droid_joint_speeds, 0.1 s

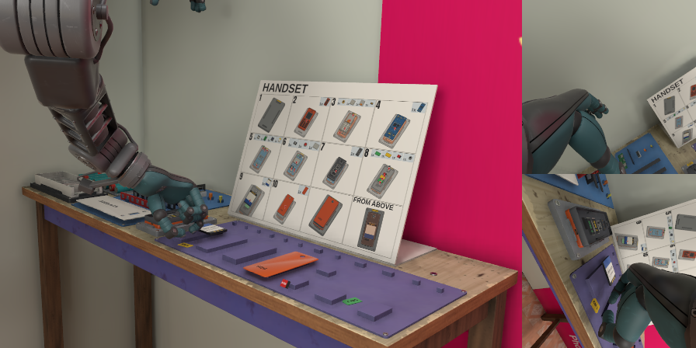R joints -37 37 -42 115 -59 -69 57, 191 -264 19, 12 -59 -80, 99 17 2, 5, tips 18 32 106, 18 62 108, 6 43 74, -10 40 66. L joints 102 20 -88 134 68 -101 111, 340 -21 445, 0 0 -100, -100 0 0, 96, tips 15 12 123, 21 -106 124, 4 -106 125, -13 -107 122. Torso joints 561. Base. Camera -343 -997 296, 68 71 -18, 73 -69 2

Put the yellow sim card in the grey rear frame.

[0.19, -0.02, -0.15, -0.28, 0.00, 0.02, 0.18, 0.94, 0.000, 0.000, 0.000, 0.000, 0.000, 0.000, 0.000, 0.000, 0.000, 0.000, 0.000, 0.000, 0.00, 0.00, 0.01, 0.00, 0.01, 0.00, -0.01, 0.00, 0.000, 0.000, 0.000, 0.000, 0.000, 0.000, 0.000, 0.000, 0.000, 0.000, 0.000, 0.000, -0.003, 0.000, 0.000, 0.00]
